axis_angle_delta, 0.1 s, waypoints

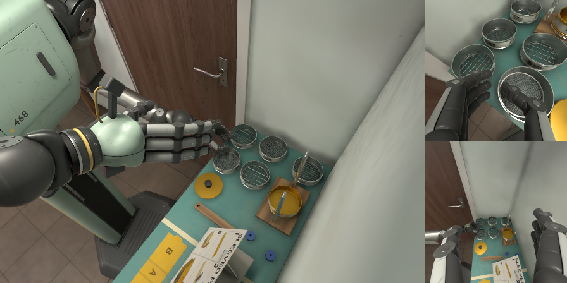R 472 1 647, 35 82 -45, 93 -33 12, 126, tips 0 -75 145, 23 74 147, 0 74 147, -23 74 147. L 430 366 78, 66 28 -70, 28 -95 -11, 17, tips 0 18 145, 23 -16 146, 0 -16 147, -23 -17 147. Base. Camera 657 -240 988, -25 53 -81, 94 35 -6

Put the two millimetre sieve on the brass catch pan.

right position: -0.1 0.0 0.0; rotation: -0.18 -0.98 -0.02 0.1
left position: -0.1 -0.3 -3.0; gripper: 1.7; thumb: 0.0 0.0 0.0; index: 0.0 0.0 0.0; middle: 0.0 0.0 0.0; ring: 0.0 0.0 0.0
base: 0.0 0.0 0.0
